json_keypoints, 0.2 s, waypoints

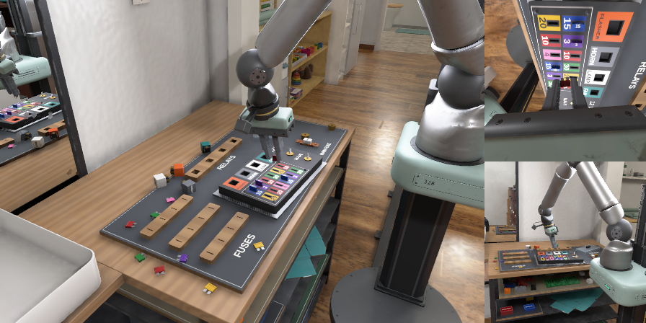R 233 -361 106, -26 12 -96, 0 -99 -12, 17. Base. Camera 948 -71 521, -77 -41 -49, -47 88 0
{"arm": {"points": [264.9, -374.9, 221.4, 233.1, -342.6, 108.7, 233.2, -379.0, 104.2]}, "base": [0.0, 0.0, 0.000]}

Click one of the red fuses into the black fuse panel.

{"arm": {"points": [249.7, -377.0, 208.0, 200.1, -356.2, 100.2, 199.4, -376.1, 98.6]}, "base": [-0.1, 0.0, 0.000]}
